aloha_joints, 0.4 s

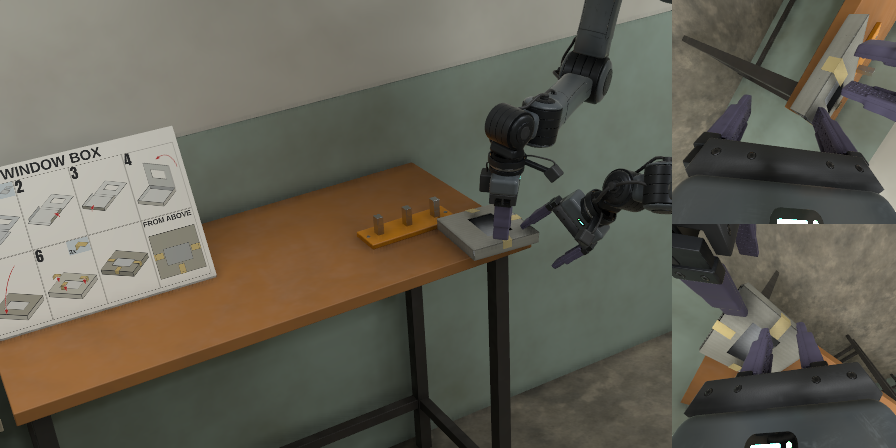R joints 7 7 -31 95 24 -100 51, 437 -132 850, 3 -9 -100, 70 71 -4, 35. L joints 28 23 -88 90 -2 -25 -51, 352 -112 798, 35 -67 -66, 31 -58 75, 87. Torso joints 523. Base. Camera 1454 1162 1709, -41 -79 -45, -86 50 -9
[0.485, 0.396, -1.538, 1.571, -0.029, -0.444, -0.898, 0.92, 0.126, 0.114, -0.541, 1.664, 0.422, -1.747, 0.884, 0.38, 0.523, 0.000, 0.000, 0.000]

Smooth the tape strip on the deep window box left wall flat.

[0.486, 0.393, -1.538, 1.565, -0.044, -0.454, -0.892, 0.91, 0.130, 0.104, -0.540, 1.660, 0.726, -1.784, 1.337, 0.38, 0.523, 0.000, 0.000, 0.000]
